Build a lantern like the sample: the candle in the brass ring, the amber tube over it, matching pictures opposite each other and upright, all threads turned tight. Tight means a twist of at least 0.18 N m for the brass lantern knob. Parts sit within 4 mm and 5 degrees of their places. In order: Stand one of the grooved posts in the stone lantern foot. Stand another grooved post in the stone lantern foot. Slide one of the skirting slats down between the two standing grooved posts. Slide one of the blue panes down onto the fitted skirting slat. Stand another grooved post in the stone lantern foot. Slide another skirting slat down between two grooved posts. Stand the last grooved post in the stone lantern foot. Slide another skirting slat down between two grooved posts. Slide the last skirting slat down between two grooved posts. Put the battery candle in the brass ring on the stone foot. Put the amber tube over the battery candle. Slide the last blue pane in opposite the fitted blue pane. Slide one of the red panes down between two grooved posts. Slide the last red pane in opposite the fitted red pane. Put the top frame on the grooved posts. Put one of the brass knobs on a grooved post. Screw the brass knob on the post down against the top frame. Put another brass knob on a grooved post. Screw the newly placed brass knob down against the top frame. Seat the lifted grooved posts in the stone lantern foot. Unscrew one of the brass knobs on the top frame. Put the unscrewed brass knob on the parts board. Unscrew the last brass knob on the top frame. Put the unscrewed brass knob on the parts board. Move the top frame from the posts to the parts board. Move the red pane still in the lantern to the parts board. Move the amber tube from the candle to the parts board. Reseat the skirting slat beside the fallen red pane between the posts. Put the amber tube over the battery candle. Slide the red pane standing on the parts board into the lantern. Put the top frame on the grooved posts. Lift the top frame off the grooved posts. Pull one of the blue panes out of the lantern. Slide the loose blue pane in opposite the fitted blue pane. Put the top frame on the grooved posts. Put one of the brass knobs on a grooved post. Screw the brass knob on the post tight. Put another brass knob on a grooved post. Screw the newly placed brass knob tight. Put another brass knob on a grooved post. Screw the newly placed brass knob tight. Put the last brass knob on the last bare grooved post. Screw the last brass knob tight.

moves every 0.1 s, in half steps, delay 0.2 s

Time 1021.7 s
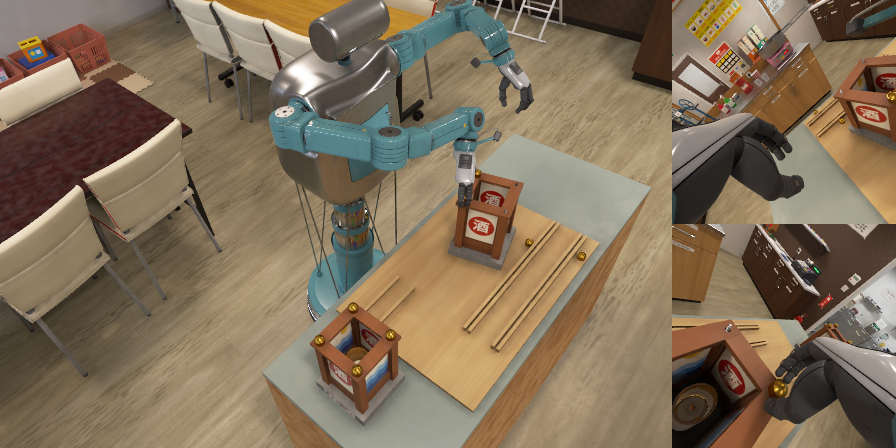C547 R568764513500600500484500401034t516523624i524571625m507572625e515703500 L616738584499600499428500569035t515478624i524428625m506429625e589705673

R497498501500390500500
R497500501500390500500e429484429
R498502499502390501500
R498500499502390501500t499501500m500499500e426494443
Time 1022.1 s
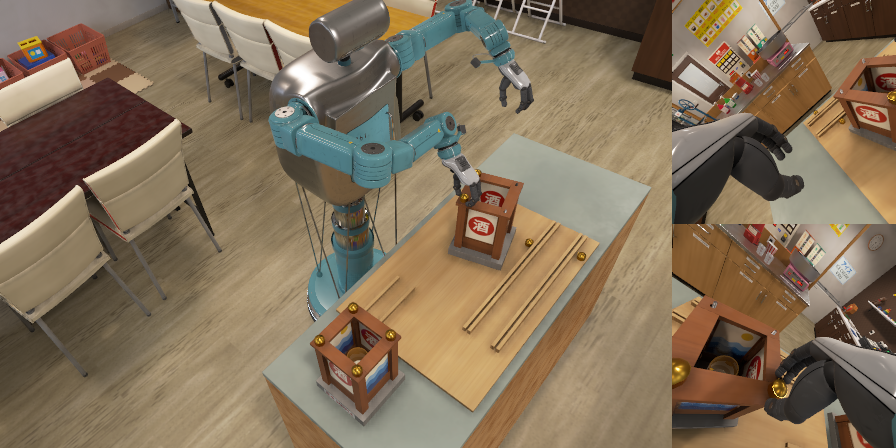C547 R568763513500600500561500421033t516523624i524571625m507571625e503702484 L616738584499600499428500569035t515478624i524428625m506429625e589705673

R500500500500394500500
R501500498500404500500t500506499i499497500m500497500e455486474
R501502498502412501500t500503500i500497500e468480483
R501498496502420501500t500504500i500496500m500495500
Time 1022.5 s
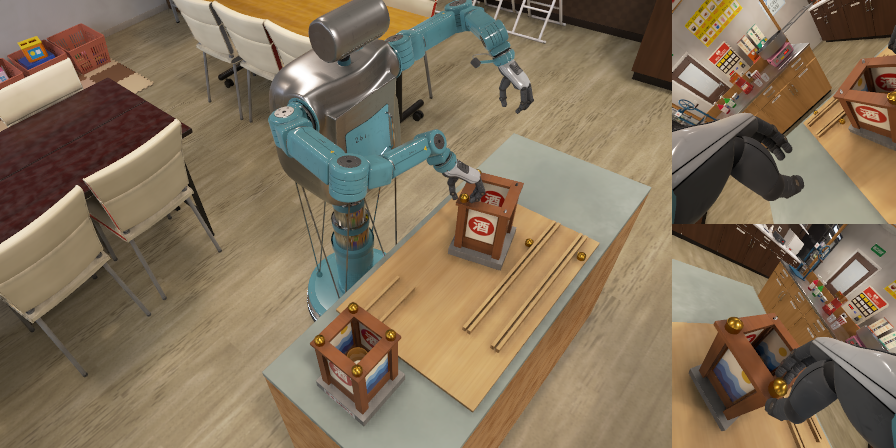C547 R568763513500600499599500488032t515524624i524571625m507570625e488700472 L616738584499600499428500569035t515478624i524428625m506429625e589705673

R503498497502426501500i500496500m500495500
R503496497501436498500t500503500i500496500e501522498
R500500500501462498500t500501500i500499500m499500500
R499500502500496500500t501508498i499496499m499497499
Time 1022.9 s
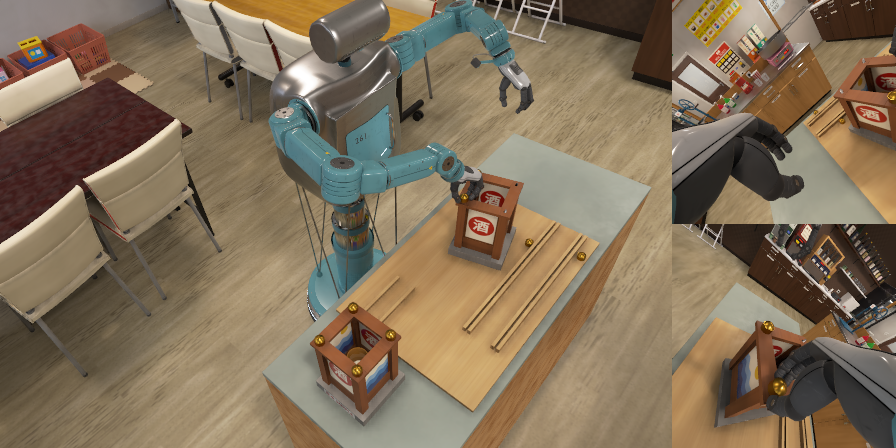C547 R568763513499600500590501544023t515528624i524567625m507565625e484699470 L616738584500600499428500569035t515478624i524428625m506429625e589706673

R499502502499532502500t501514496i499493498m499494497
R499502502499558502500t501515495i499492498m500493497e502470505
R499502504500572500500t502514496i499492498m500494498e502504501
R499502502500586500500e512536503
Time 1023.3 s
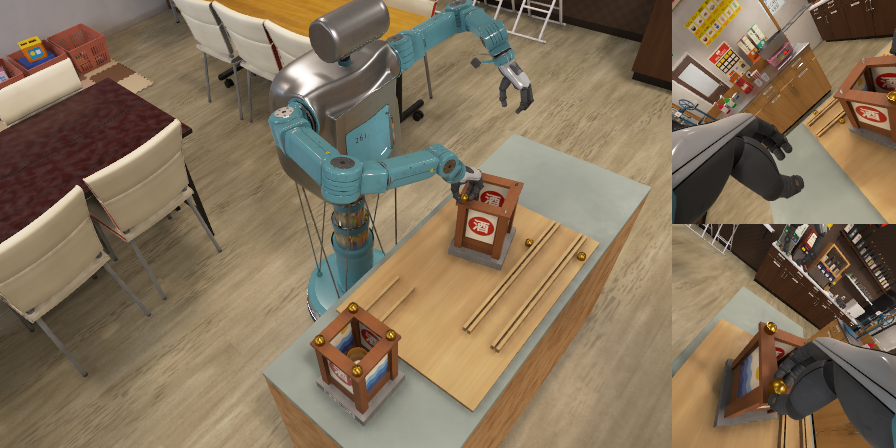C547 R568763513499600500592501539018t515531623i524565625m506563624e484699470 L616738584499600499428500569035t515478624i524428625m506429625e589705673

R501500498500600500500m500494498
R503500499500608500500
R501500503498612499500
R501500503498614499500e577506560
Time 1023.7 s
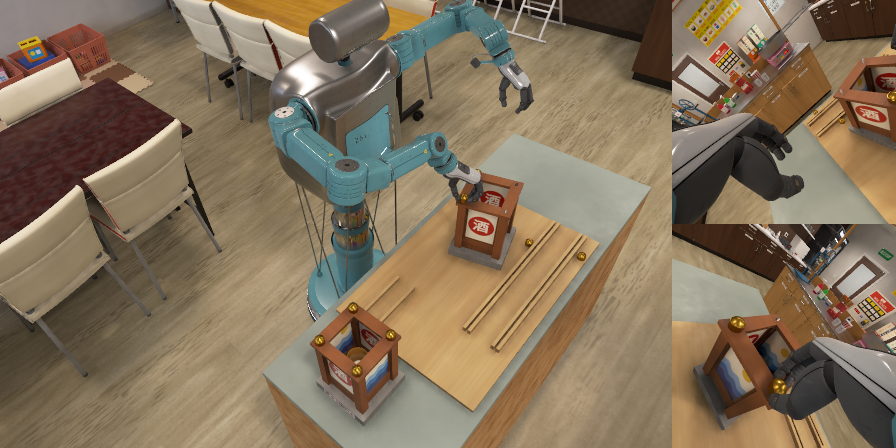C547 R568763513499600500597501475017t514532623i524565625m506562624e487702472 L616738584500600499428500569035t515478624i524428625m506429625e589705673

R502500501500614500500e579498572
R502500501500612500500
R500500500499612502500e563516574
R499502502499614502500t504513496m500495498
